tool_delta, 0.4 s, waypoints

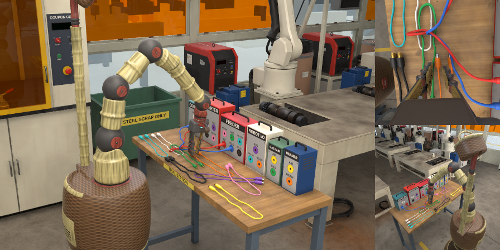R 43 913 2176, -13 98 14, 86 5 51, 26. Base. Camera 958, 0 34 94, 100 -1 0

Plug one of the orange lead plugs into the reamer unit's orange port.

R502501512500499497500 B500500500
